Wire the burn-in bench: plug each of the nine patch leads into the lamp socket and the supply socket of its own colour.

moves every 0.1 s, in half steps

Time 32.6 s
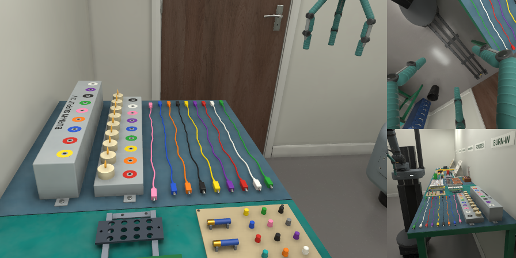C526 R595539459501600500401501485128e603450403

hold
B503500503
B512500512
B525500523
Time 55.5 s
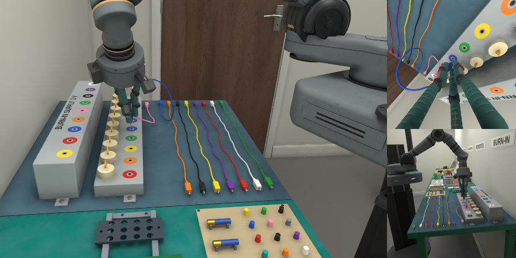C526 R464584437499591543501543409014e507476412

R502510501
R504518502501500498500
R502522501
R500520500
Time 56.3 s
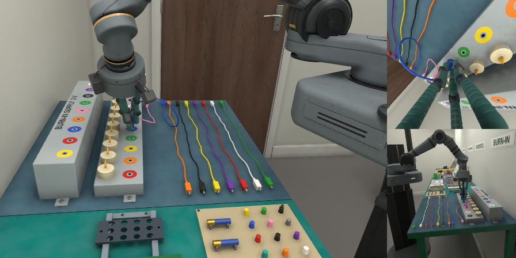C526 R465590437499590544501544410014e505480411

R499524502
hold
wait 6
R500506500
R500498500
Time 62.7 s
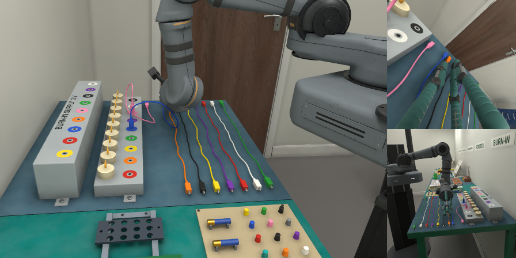C526 R488593490485542589493409542021e498502423

R500502500
hold
hold
hold
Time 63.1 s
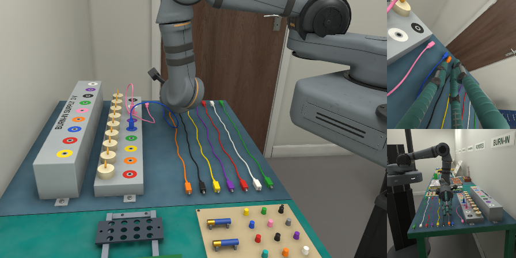C526 R488593490485542589493409541021e498502423

R494500528485500499500
R487500554471500496500
R488498566463500494500
R487498559461498493500
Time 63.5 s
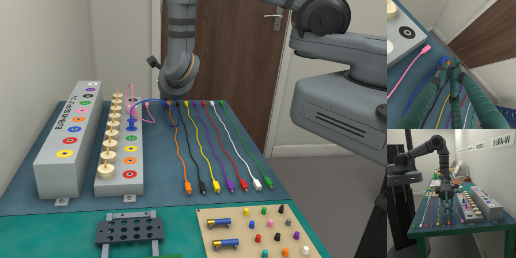C526 R486592501487560579490420559021e503492438

R487500554463498494500
R487502554463500494500
R488510553464500495500
R486518547470498498500
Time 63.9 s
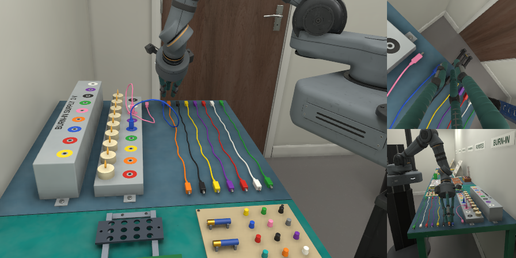C526 R484594512490579560487439578021e513482455

R490528531482498500500
R494532511
R499522488
R502508474
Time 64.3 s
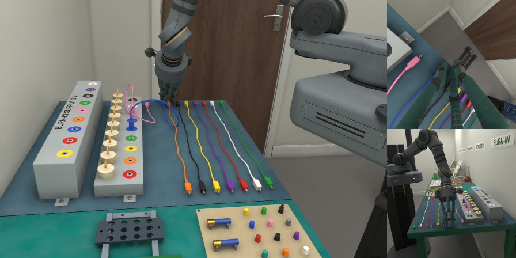C526 R483599513490582556486443581021e514485460

R508502468
R508502468
R506502467
R504502466
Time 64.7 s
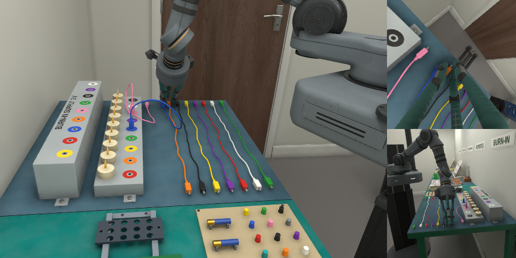C526 R485599507489582556486443581021e513484456

R505502464
R506502467
R506502467
R505500469500500500500
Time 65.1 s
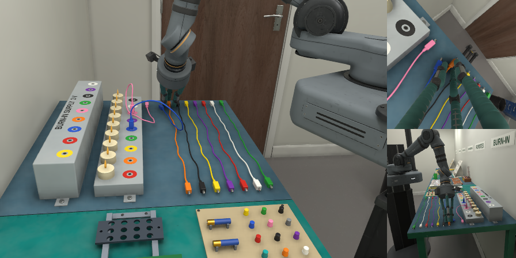C526 R486599500490582557486442580021e512483452

R501486476506500501500
R502472488514500503500
R505470491525500504500
R506478489531500505500
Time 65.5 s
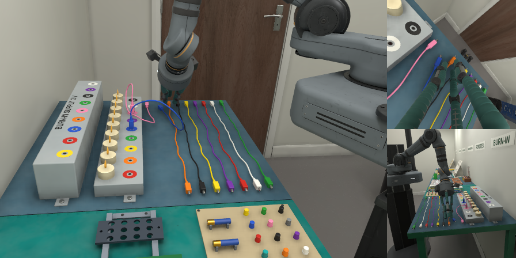C526 R487594497487573567487432572021e510482445

R502486483536500505500
R503490481537502506500
R502492479536500505500
R503496477533500506500
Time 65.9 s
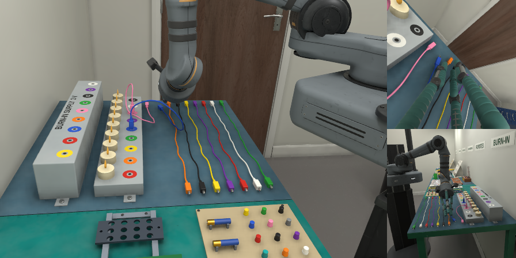C526 R487592492484553583491415552021e503492432

R505504478527500505500
R505508482519500503500
R503506490
R502502496503502499500
